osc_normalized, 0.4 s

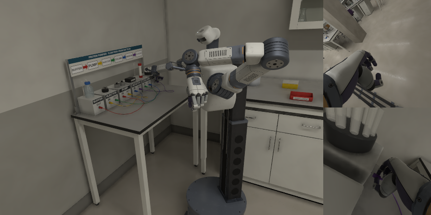R 281 -925 959, 7 -26 -96, -59 -79 17, 0, tips 18 36 106, 18 58 108, 7 45 62, -10 43 56, -22 42 51. L 303 438 1193, 9 -1 -100, 0 -100 1, 13, tips 17 -27 107, 18 -67 108, 7 -44 74, -10 -40 66, -21 -39 60. Base. Camera 536 1262 1546, -12 -92 -37, -99 15 -6

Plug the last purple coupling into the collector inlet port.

[0.059, -0.028, -0.003, -0.007, -0.016, -0.092, 1.00, 0.000, 0.000, 0.000, 0.000, 0.000, 0.000, 0.000, 0.000, 0.000, 0.000, 0.000, 0.000, 0.000, 0.000, 0.000, 0.000, 0.000, 0.000, 0.000, 0.000, 0.000, 0.72, 0.000, 0.000, 0.000, 0.000, 0.000, 0.000, 0.000, 0.000, 0.000, 0.000, 0.000, 0.000, 0.000, 0.000, 0.000, 0.000, 0.000, 0.000]
